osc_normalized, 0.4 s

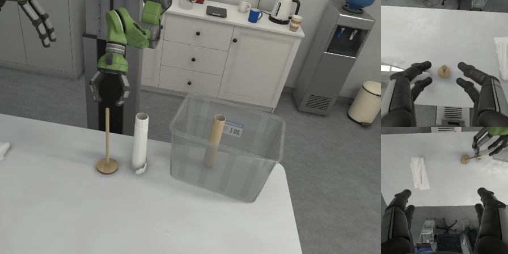R 635 -39 532, 0 0 -100, 0 100 0, 126, tips 18 -74 147, 18 74 147, -18 74 147, -18 -74 147. L 507 150 291, 53 2 -85, 4 -100 0, 51, tips 18 33 146, 18 -34 147, -18 -34 146, -18 34 146. Camera 1392 401 908, -80 3 -60, -8 98 15

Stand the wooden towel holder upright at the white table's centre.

[0.000, 0.000, 0.000, 0.000, 0.000, 0.000, -1.00, 0.000, 0.000, 0.000, 0.000, 0.000, 0.000, 0.000, 0.000, 0.000, 0.000, 0.000, 0.000, 0.002, 0.005, -0.286, 0.002, -0.015, 0.001, 0.40, 0.000, -0.023, 0.000, 0.000, 0.022, 0.000, 0.000, 0.017, 0.000, 0.000, -0.018, 0.000]
